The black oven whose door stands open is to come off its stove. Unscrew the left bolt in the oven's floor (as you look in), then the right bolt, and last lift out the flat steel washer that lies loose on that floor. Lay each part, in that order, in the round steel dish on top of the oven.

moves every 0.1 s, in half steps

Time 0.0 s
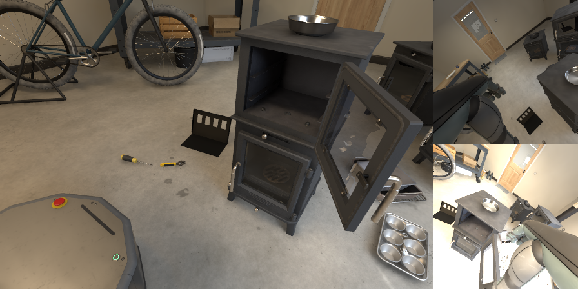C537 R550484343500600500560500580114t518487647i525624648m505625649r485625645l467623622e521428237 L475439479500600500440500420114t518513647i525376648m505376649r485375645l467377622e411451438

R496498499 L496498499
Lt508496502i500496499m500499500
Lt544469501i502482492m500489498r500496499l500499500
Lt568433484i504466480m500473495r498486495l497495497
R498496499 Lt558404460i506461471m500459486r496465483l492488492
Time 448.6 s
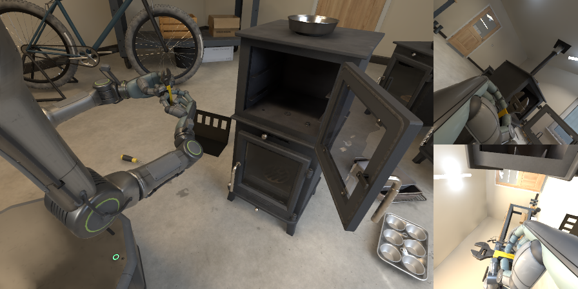C537 R460585442428456553560500580005t521539628i522569630m507553575r488551567l474550560e439589324 L463580440580500440441517421003t521462628i522432630m508448578r489452570l475452563e351590386

Rt503518491i504481487
Rt501506497i501493496 Lm500499498r499499498l500499498
Rt500499500i501500500
Ri500501500
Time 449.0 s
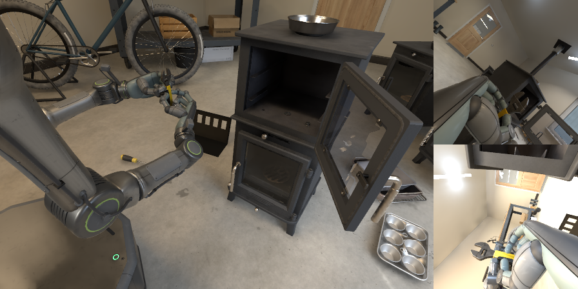C537 R460585442428456553560500580006t521538628i522570630m507553575r488551567l474550560e439589324 L463580440580500440441517421004t521462628i522432630m508448575r488451568l474451561e351590386

Rt500499500 Lm500499499r500498499l500499499
Rt500499500i499501500
Rt500497500i500503500
Rt500493500i499509500m500499504r500498503l500498502
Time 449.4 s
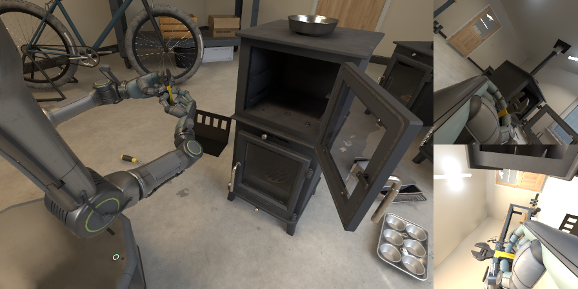C537 R460585442428456553560500580010t521535628i521573630m507553575r488551567l474550560e439589324 L463580440580500440441517421004t520462628i522432630m508447574r488449567l474450560e351590386

Rt499491500i499511499m500498508r500499504l500499504
Rt499495500m500498509r500496506l501497505
Rt499499500i499503500m500500507r500499507l501499506
Rm500501505
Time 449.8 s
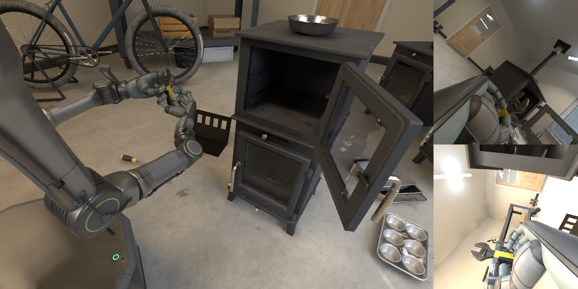C537 R460585442428456553560500580020t520529628i520582630m507551585r488548575l475547567e439589324 L463580440580500440441517421004t520462628i522432630m508447574r488449567l474450560e351590386

Rt500501500m500501504r500501504l500500504
hold
Rm500500501r500500502l500500502
Rr500499502
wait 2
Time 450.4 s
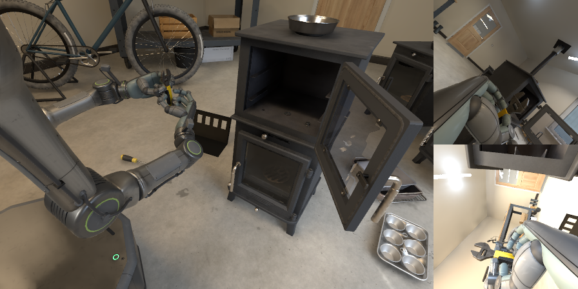C537 R460585442428456553560500580020t520530628i520582630m507552588r488548579l474547571e439589324 L463580440580500440441518421004t520462628i522432630m508447574r488449567l474450560e351590386

R519498484t501503500i501496500
R542498467t501505500i501495500
R561498452498500499500
R569498447497500497500t500501499i500498499r500500499
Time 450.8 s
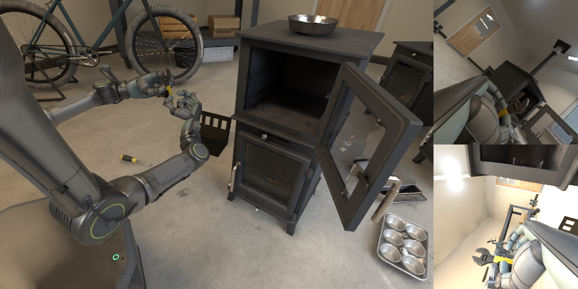C537 R466585437428456554560500580013t521534628i521578630m507552588r488547579l474547571e443590321 L463580440580500440441518421004t520462628i522432630m508447574r488449567l474450560e351590386

R568496451490502488500t500507497i501491496m500500497r500501497l501500498
R564496456481504478500t500499500i500499500m500500501r500501500l501499500
R559494463473504470500t500501500i500498500m500500501
R556494466470506467500t500498501i499504502r500500502
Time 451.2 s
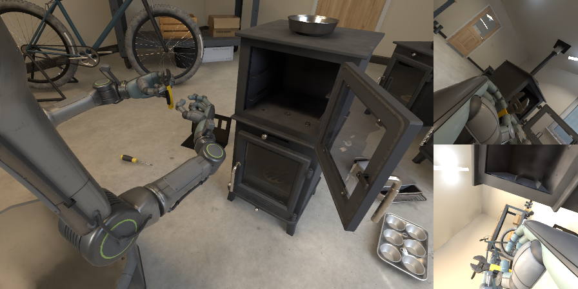C537 R477585430424471559561502579010t521536627i521575629m508552588r489548578l475546570e451590312 L463580440580500440441518421004t520462628i522432630m508447574r488449567l474450560e351590386

R553492469469506465500l500500501
R550492470467506462500
R549490472467506462500
R549492472467506462500
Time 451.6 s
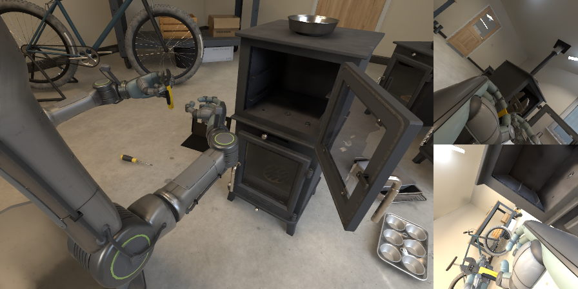C537 R485586426423498564564503577011t521535628i521577630m508552588r489548579l475546571e459590304 L463580439580500440441518421004t520462628i522432630m508447574r488449567l474450560e351590386

R549492472467506462500
R549492472467506462500
R549492474467506462500
R549492474467506462500
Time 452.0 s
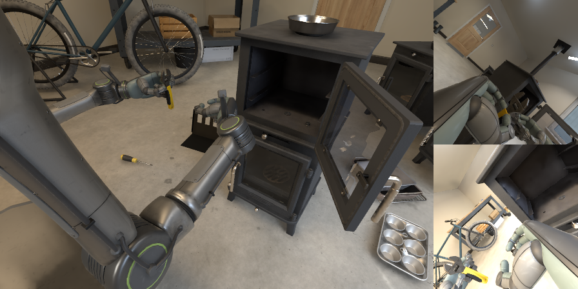C537 R493586422427525564567503574011t521535628i521577630m508552588r489548579l475546571e467588298 L463580439580500440441518421004t520462628i522432630m508447574r488449567l474450560e351590386

R546492475467506462500
R546492475467506462500
R546492475467506462500
R545494477467506462500
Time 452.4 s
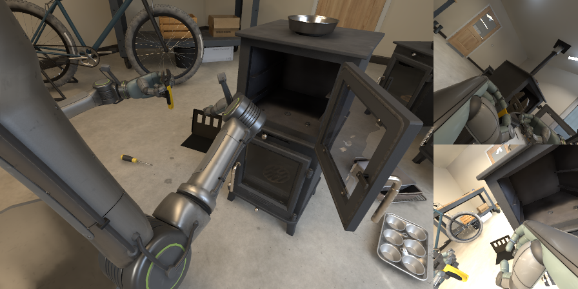C537 R501587417437551559570502572011t521535628i521577630m508552588r489548579l475546571e475585296 L463580439580500440441518421004t520462628i522432630m508447574r488449567l474450560e351590386

R545494477467506464500
R545494477467506464500
R545494477466506461500
R543496476466506461500
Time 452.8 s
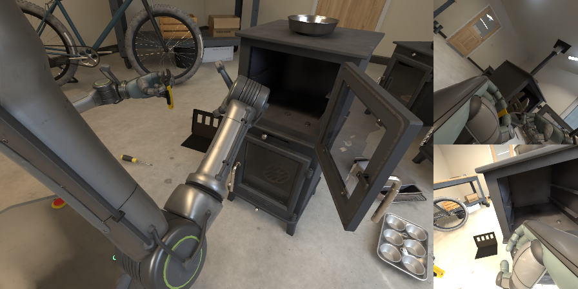C537 R509587413452572550572501569011t521535628i521577630m508552588r489548579l475546571e481583297 L463580439580500440441518421004t520462628i522432630m508447574r488449567l474450560e351590386

R544496480466506461500
R545498483466506461500
R550500487466506461500
R552502492466506461500
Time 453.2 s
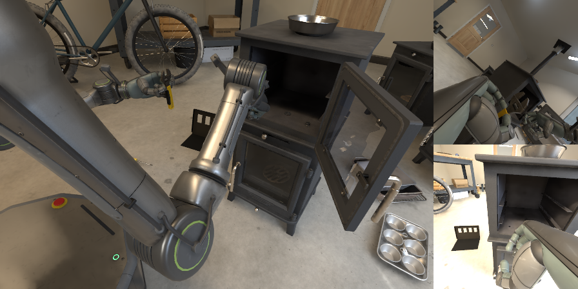C537 R518588410470588536575498566011t521535628i521577630m508552588r489548579l475546571e483582302 L463580439580500440441518421004t520462628i522432630m508447574r488449567l474450560e351590386

R555506497466506461500
R558508500466506461500
R559510503465506463500
R560510506465504463500
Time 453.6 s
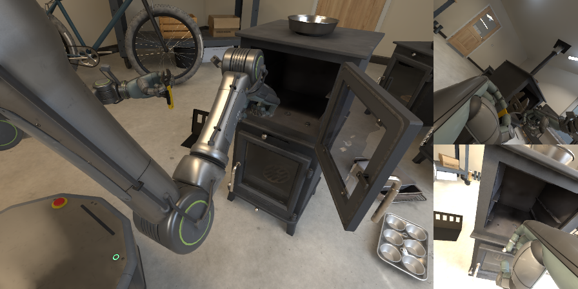C537 R528590409490598520576495564011t521535628i521577630m508552588r489548579l475546571e483581312 L463580439580500440441518421004t520462628i522432630m508447574r488449567l474450560e351590386

R560512506466504461500
R562514506466504461500
R562516506466506461500
R562516506466506461500
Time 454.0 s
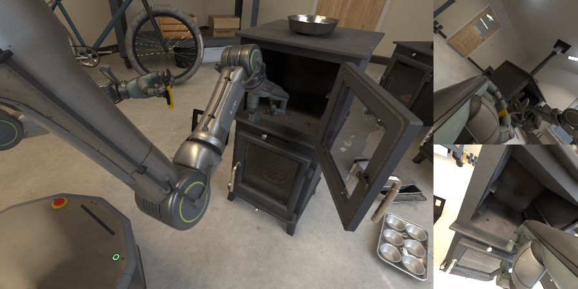C537 R540593409510599501577491563011t521535628i521577630m508552588r489548579l475546571e482580322 L463580439580500440441518421004t520462628i522432630m508447574r488449567l474450560e351590386

R560516506466506461500
R560516506466506461500
R562516506464506461500
R563518509466504461500
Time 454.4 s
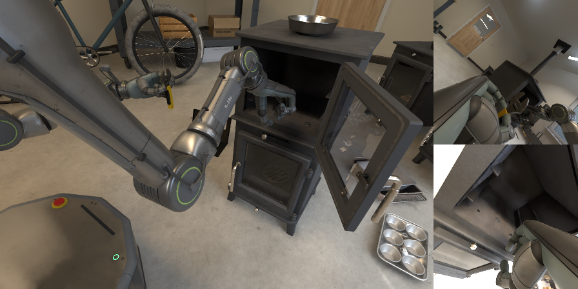C537 R551595409530594482577487562011t521535628i521577630m508552588r489548579l475546571e479579330 L463580439580500440441518421004t520461628i522432630m508447574r488449567l474450560e351590386

R571518516469502465500
R576518527475502471500
R580516537484502481500
R581514546492500488500
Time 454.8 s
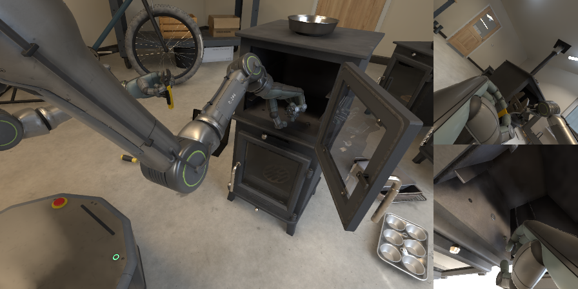C537 R564598412542585469576485563011t521535628i521577630m508552588r489548579l475546571e481576338 L463580440580500440441517421004t520461628i522432630m508447574r488449567l474450560e351590386

R580512549
R577512551
R567510543501498498500
R558508533
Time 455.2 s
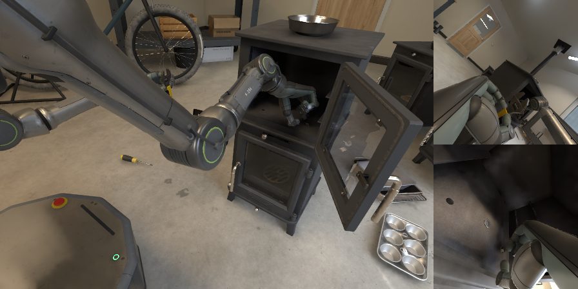C537 R576599419544584468576484563011t521535628i521577630m508552588r489548579l475546571e490568345 L463580440580500440441517421004t520461628i522432630m508447574r488449567l474450560e351590386

R547506522
R539504515
R527502508
hold
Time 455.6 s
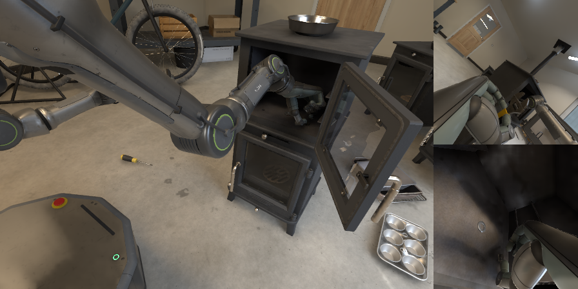C537 R583600422544584469576484563011t521535628i521577630m508552588r489548579l475546571e494563349 L463580439580500440441518421004t520461628i522432630m508447574r488449567l474450560e351590386

hold
hold
hold
R497508501
R497514501
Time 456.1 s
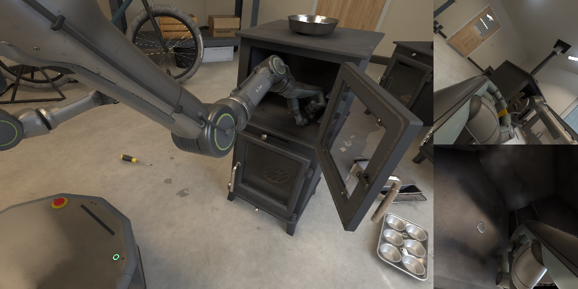C537 R583601422544584469576484563011t521535628i521577630m508552588r489548579l475546571e495563349 L463580439580500440441518421004t520461628i522432630m508447574r488449567l474450560e351590386

R497514501
R497506501
hold
hold
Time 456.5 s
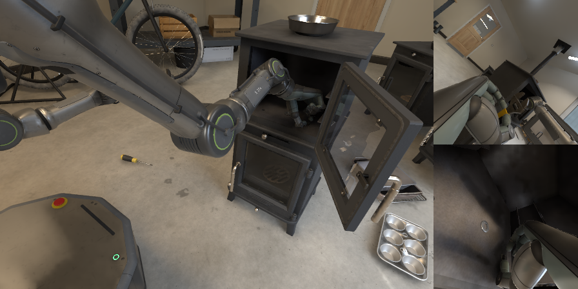C537 R583603422544584469576484564011t521535628i521577630m508552588r489548579l475546571e494563349 L463580439580500440441518421004t520461628i522432630m508447574r488449567l474450560e351590386

hold
Rt500501501i500498500
R498498499t500505500i501495500
hold
Rt500503500i500495500
Rt500501500i500495500
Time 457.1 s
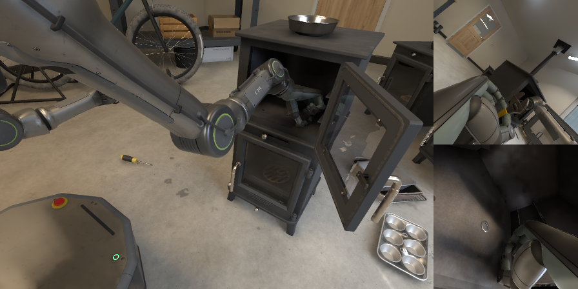C537 R583603422544584469576484564004t521540628i521572630m508552588r489548579l475546571e494563349 L463580439580500440441518421004t520461628i522432630m508447574r488449567l474450560e351590386

Rt500498500i500495500
Rt500496500i501495500
Ri501495500
Ri500497500
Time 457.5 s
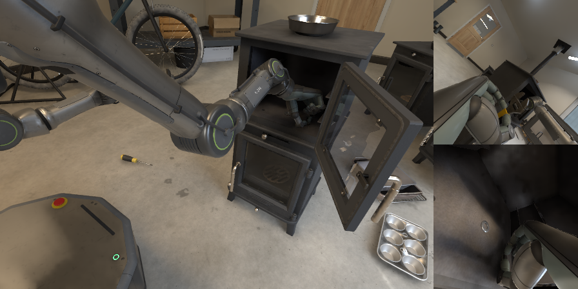C537 R583603422544584469575484564005t520536628i522567631m508552588r489548579l475546571e494563349 L463580439580500440441518421004t520461628i522432630m508447574r488449567l474450560e351590386

Rt501507498i501494496m500500499r500500498l500500499
Rt502516494i503487491m500500496r500500496l500500497
Rt503523489i505480485l501500497
Rt503523487i503478483m500500496r500500496l501501497
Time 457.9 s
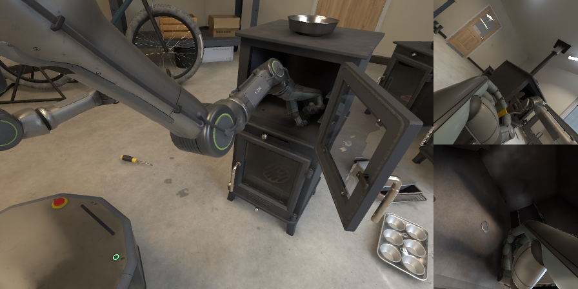C537 R582603423544584469575484564001t519540628i525566630m508552584r489548575l475546568e494563349 L463580440580500440441518421004t520461628i522432630m508447574r488449567l474450560e351590386

Rt504523487i500479485m500500496r500500497l501501497
Ri504477485m500500496r499500497l501501497 L498496499
R502494494t508525485i505477483m500500496r499500497l500501497
Rm500500496r500501497l500500497
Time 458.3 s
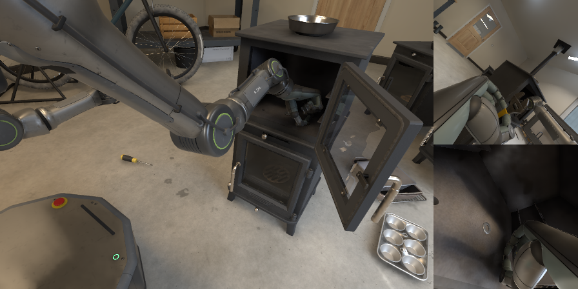C537 R582603423544585469575484564001t517540628i522566631m508552579r488548571l475548564e494563349 L463580440580500440441517421004t520461628i522432630m508447574r488449567l474450560e351590386

Rr500501497l500500497
Ri505477483m500501497r500501497l500501497
hold
Rm500501498r500501498
R503494493501494498500
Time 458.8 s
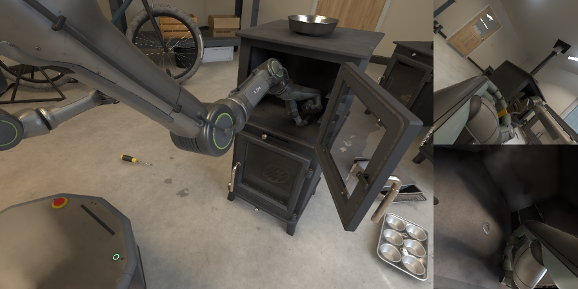C537 R582603423544585469575484564001t517540628i522566631m508553576r488549568l474549561e494563349 L463580440580500440441517421004t520461628i522432630m508447574r488449567l474450560e351590386

R501494492501482498500
R502494490501470498500r499502499l500501499
R502494490501464498500
R502494490501462498500
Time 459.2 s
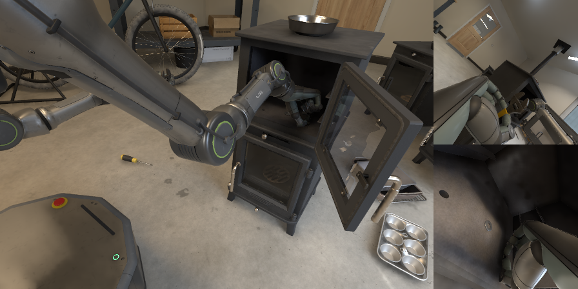C537 R582603423547584475567484573001t518541628i522566631m508553575r488551567l474550560e494565344 L463580440580500440441518421004t520461628i522432630m508447574r488449567l474450560e351590386

R502496490501460498500
R502496490501460498500
R501496492501460498500
R501496492500460500500
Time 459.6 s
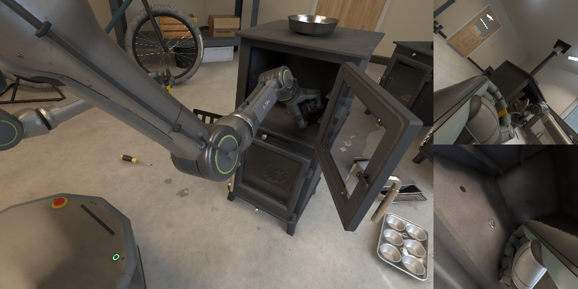C537 R582603423552584486549484585001t520541627i522567632m508553575r488551567l474550560e496568336 L463580440580500440441518421004t520461628i522432630m508447574r488449567l474450560e351590386

R501496492500460500500
R501496492500466500500
R502496494501478498500
Rt504522487i506475480
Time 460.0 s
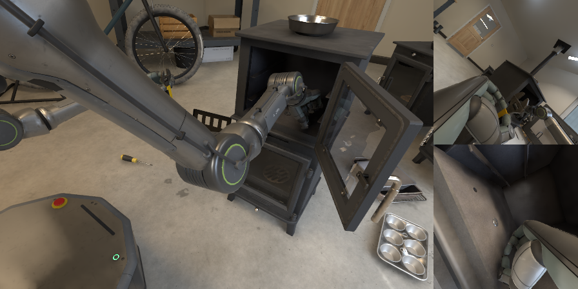C537 R582603423554584496532484593000t522542627i522567632m508553575r488551567l474550560e499568330 L463580440580500440441518421004t520461628i522432630m508447574r488449567l474450560e351590386

R501496496
hold
hold
R501496496500500500500t502512494i503486491
Rt500500501i500499500
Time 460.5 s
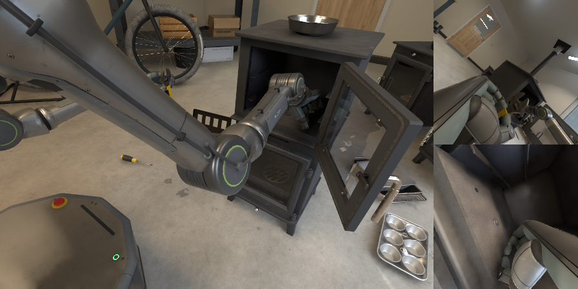C537 R582603423554584497530483594000t522542627i522567632m508553575r488551567l474550560e500568330 L463580440580500440441518421004t520461628i522432630m508447574r488449567l474450560e351590386

Rt499499500i499501500
Rt499499500
Rt500498500i500501500
Rt500498500i500501500
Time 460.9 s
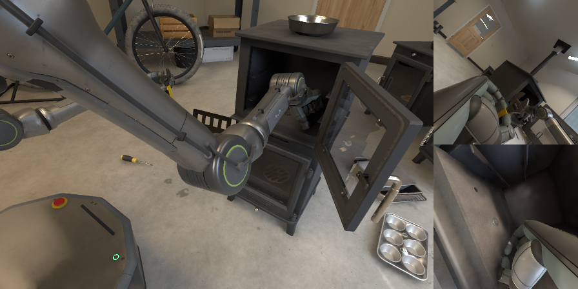C537 R582603422554584497531483594002t522541627i521569632m508553575r488551567l474550560e500568329 L463580440580500440441518421004t520461628i522432630m508447574r488449567l474450560e351590386

Rt500495500i500505499m500500501r500500501l500500501
Rt499494501i499509498m500499506r500500504l500499502
Rt499496501i499508497m500499507r500497507l501498506
Ri500502498m500500507r500499504l502496505
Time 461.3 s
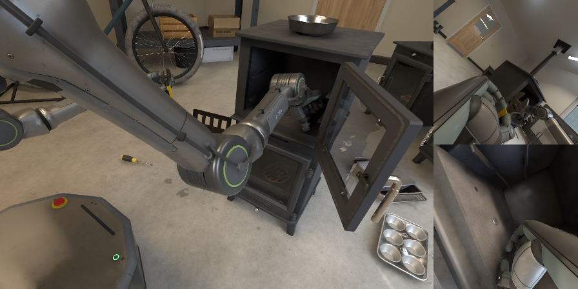C537 R582603422554584497531484594011t521536627i521577630m508552580r488550570l474548563e500568329 L463580440580500440441518421004t520461628i522432630m508447574r488449567l474450560e351590386

Rt499499501m500500507r500498506l501498506
Ri500497500m500499506r500499506l500500504
Rr500498504l500501504
Rm500500502r500500502l501500502
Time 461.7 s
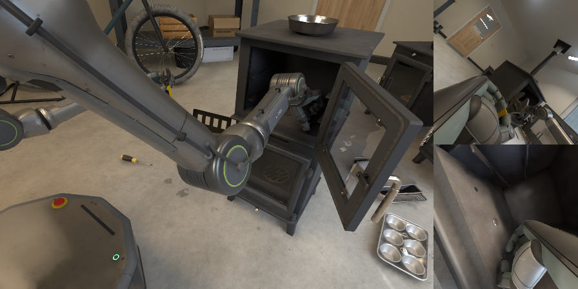C537 R582603422554584497531484594010t520535628i521575629m508551588r488548578l474547569e500568329 L463580440580500440441518421004t520461628i522432630m508447574r488449567l474450560e351590386

Rt500500501r500500501
hold
Rl500500501
R500498500497504507500
R504498501495510518500
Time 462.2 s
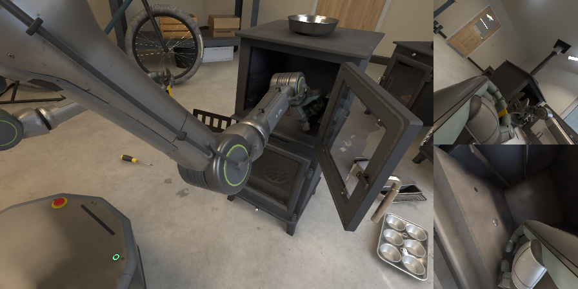C537 R582603422552585496532485594010t520536628i521575630m508552588r488548579l474546571e500568330 L463580440580500440441518421004t520461628i522432630m508447574r488449567l474450560e351590386

R506498502493514525500
R505498504493514525500
R503496503493510519500
Rt501499500
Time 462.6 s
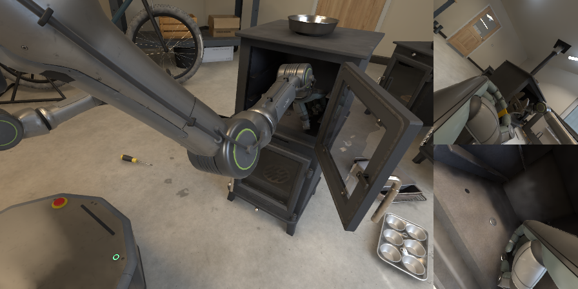C537 R583603422541591489540493592010t520536629i521575630m508552588r488548579l474547571e504563334 L463580440580500440441517421004t520461628i522432630m508447574r488449567l474450560e351590386

Rt501500499
hold
R498496499t500501500
Rt500502500
Rt500503500i501497500
Rt500504500i501495500
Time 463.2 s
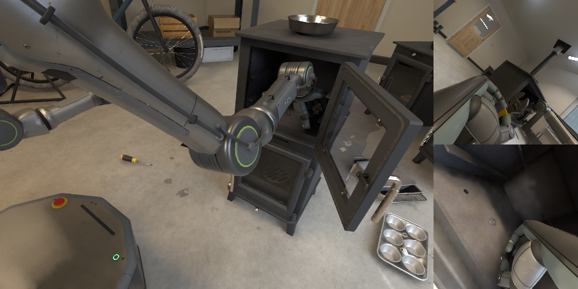C537 R583603422540591489540494591008t521537628i521574630m508552588r488548579l474547571e504562335 L463580440580500440441518421004t520461628i522432630m508447574r488449567l474450560e351590386

Rt500504500
Ri500495500
Rt500502500i500495500
Rt499497500i500495500
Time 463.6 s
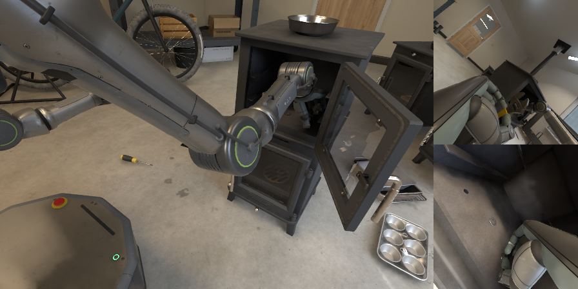C537 R583603422540591489540494591001t521540628i522568630m508552588r488548579l474547571e504562335 L463580440580500440441518421004t520461628i522432630m508447574r488449567l474450560e351590386

Rt500499500i500499500
Rt500503498i500498498m500500499r500500499l501500499
Rt501507498i501496497m500500496r500500496l501500497
Rt500507497i501494496
Rm500500496r500500496l501500497
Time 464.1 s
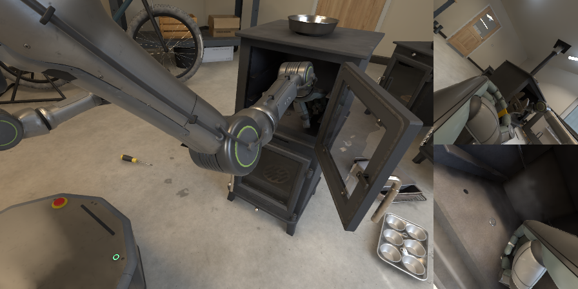C537 R583603422540591489540494591001t521541628i522567630m508552585r488548576l475547569e504562335 L463580440580500440441518421004t520461628i522432630m508447574r488449567l474450560e351590386

Rt501506497i502492496m500500496r500500497l501501497
Rt501506498m500500496r500500497l501501497
Rm500500496r500501497l500501497
Rm500500496r500501497l500500497
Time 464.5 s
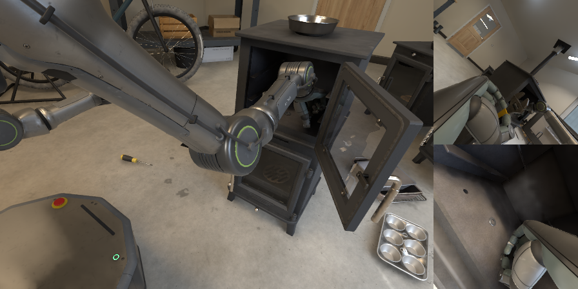C537 R583603422540591489540494591000t521541627i523567630m508552580r488548572l475548565e505562335 L463580440580500440441518421004t520461628i522432630m508447574r488449567l474450560e351590386

hold
Rm500500497r500501497l500501497
hold
Rm500501498r500501498
hold
Rm500501499r499502499l500501499
hold
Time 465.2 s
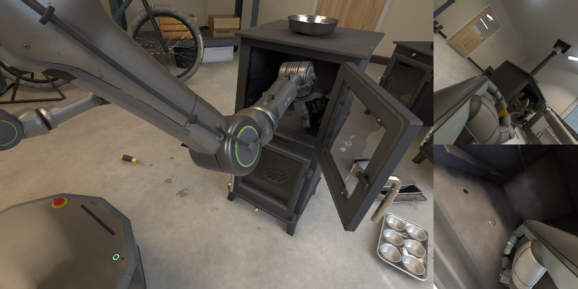C537 R583603422540591489540494591001t521541627i523567630m508553575r488551567l474550560e505562335 L463580440580500440441518421004t520461628i522432630m508447574r488449567l474450560e351590386

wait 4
Rt501503498i501497498m500500501r500500501l500500501
Rt500497500i500504500m500500503r500499502l500499502
Rt500496500i500505500m500500504r500499503l501499503
Rt501496500i499504500r500499503
Rt502498500i498502500m500500502l501500502
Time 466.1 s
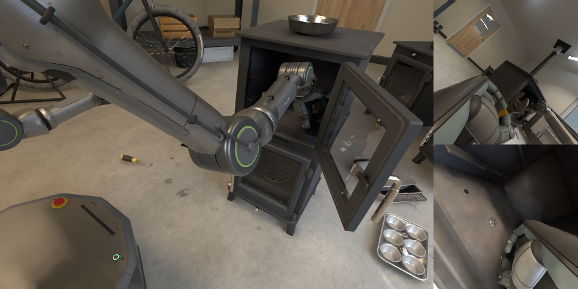C537 R583603422540591489540494591006t521538627i523572630m508553579r488550570l474549563e504562335 L463580440580500440441517421004t520461628i522432630m508447574r488449567l474450560e351590386

Rt502499500m500499502r500500502
Rt502500500i500499500r500500502l500500501
Rt501504499i501496499m500500502l500500501
Rt500509498i501491498
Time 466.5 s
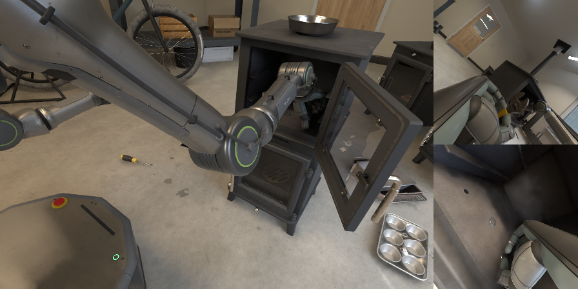C537 R583603422540591489540494591004t524539627i522569629m508553581r488550573l474549565e504562335 L463580440580500440441518421004t520461628i522432630m508447574r488449567l474450560e351590386

Rt500511497i502489497r500500501
Rt498509498m500500501l501500501
hold
Rt497509497i501491496r500500501
Rt497509496i502491495m500500501
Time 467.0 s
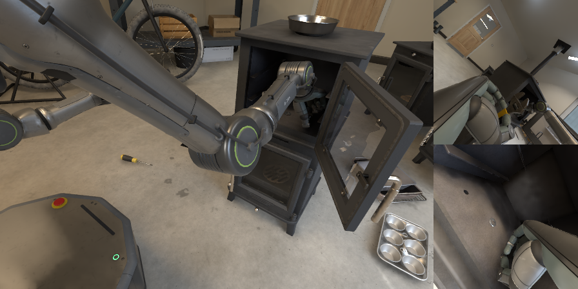C537 R583603423540591489540494591001t522541628i523567631m508553582r488550574l474549566e504562335 L463580440580500440441518421004t520461628i522432630m508447574r488449567l474450560e351590386

Rt496510496
Rt496511496i503491495
Rt496511496i502491496
Rt497512496i501490496
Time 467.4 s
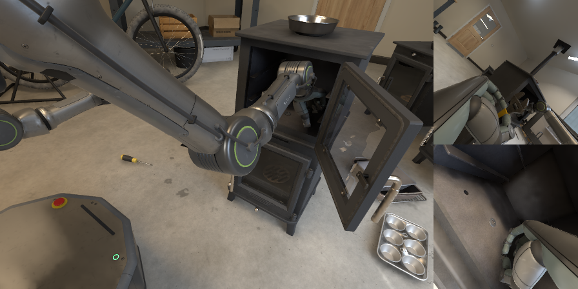C537 R583603422540591489540494591000t518542628i528566630m508553583r488550574l474549566e504562335 L463580440580500440441518421004t520461628i522432630m508447574r488449567l474450560e351590386

hold
Rt495502499i501499499
R503500499500500500500t494500499i503503500
Rt494498499i503505500
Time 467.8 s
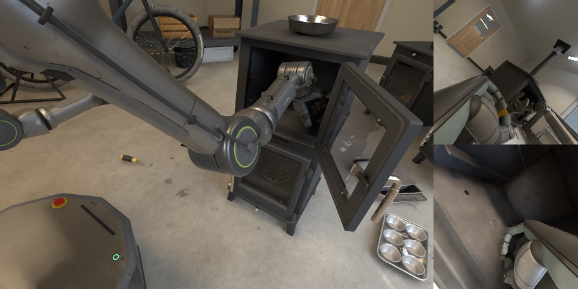C537 R582603422540591489540494591000t512543628i531563629m508553583r488550574l474549566e504562335 L463580440580500440441518421004t520461628i522432630m508447574r488449567l474450560e351590386

Rt500496499i501506501
R498498499t506495500i495507501
Rt511496500i490506501
Rt511497500i491504501
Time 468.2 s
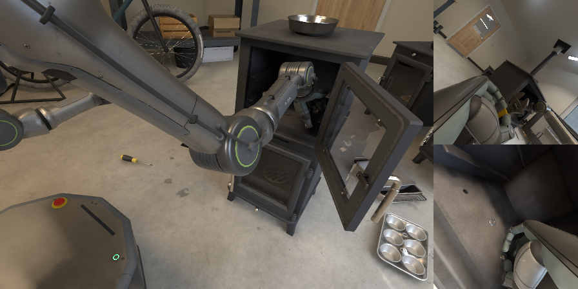C537 R583603422539591489540494591006t516538627i527571630m508553583r488550574l474549566e505562335 L463580440580500440441518421004t520461628i522432630m508447574r488449567l474450560e351590386

Rt507501500i495498500
Rt503506498i499493498
Rt501511497i501489496
Rt499510497i502490496
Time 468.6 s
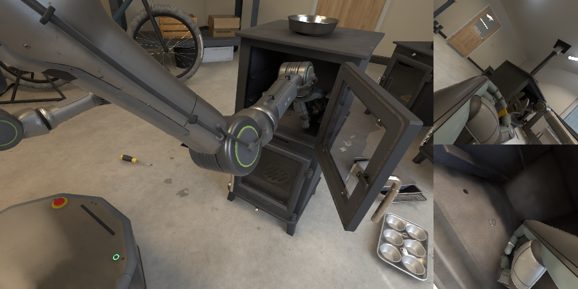C537 R583603422540591489540494591001t523541627i522568629m508553583r488550574l474549566e505562335 L463580440580500440441518421004t520461628i522432630m508447574r488449567l474450560e351590386

Rt498509498
hold
Rt497509497i502491496
Rt497509496i503491495
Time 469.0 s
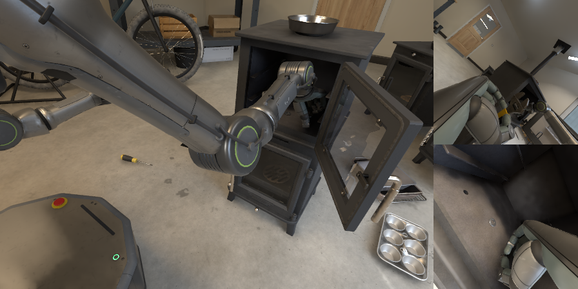C537 R583603422539591489540494591001t522542628i523567630m508553583r488550574l474549566e504562335 L463580440580500440441518421004t520461628i522432630m508447574r488449567l474450560e351590386

Rt496510496i503490496
Rt496511496
Ri501491496
Rt498512496i499491495
